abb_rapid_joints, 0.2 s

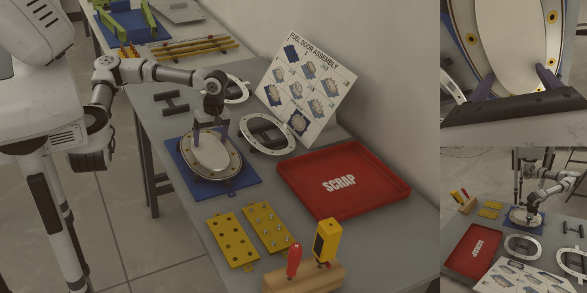R joints -73 98 85 116 77 95 48, 638 108 909, -10 0 -100, -100 2 10, 90. Torso joints 588. Base. Camera 191 -951 1788, 33 71 -62, 91 -41 1
MoveAbsJ [-73.3,97.8,85.3,116.5,77.0,94.7,47.5], vmax, fine, tool0;
g_MoveTo 89.6;
Set_torso [587.5];
Set_base [0.0,0.0,0.0];

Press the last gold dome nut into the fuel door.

MoveAbsJ [-73.5,99.1,83.8,115.4,74.8,96.2,47.2], vmax, fine, tool0;
g_MoveTo 49.6;
Set_torso [586.7];
Set_base [0.1,0.0,0.0];
